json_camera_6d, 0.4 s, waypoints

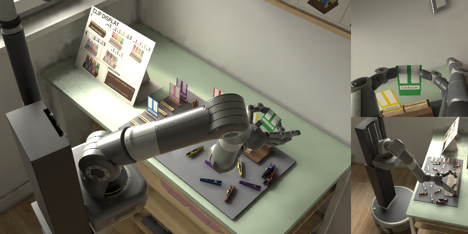R 358 0 1686, 72 -49 49, 65 73 -21, 49, tips 0 -38 161, 30 100 174, 0 34 162, -30 94 176. Base. Camera 1361, 0 -72 -69
{"arm": {"position": [0.358, 0.000, 1.686], "rotation": [0.261, -0.467, -0.845, 0.648, 0.734, -0.206], "gripper": 0.049, "thumb": [0.000, -0.038, 0.161], "index": [0.030, 0.100, 0.174], "middle": [0.000, 0.034, 0.162], "ring": [-0.030, 0.094, 0.176]}, "base": [0.000, 0.000, 0.000]}

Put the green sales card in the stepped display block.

{"arm": {"position": [0.356, 0.016, 1.702], "rotation": [0.258, -0.468, -0.846, 0.651, 0.731, -0.205], "gripper": 0.033, "thumb": [0.000, -0.033, 0.161], "index": [0.030, 0.100, 0.175], "middle": [0.000, 0.028, 0.161], "ring": [-0.030, 0.094, 0.176]}, "base": [0.000, 0.000, 0.000]}
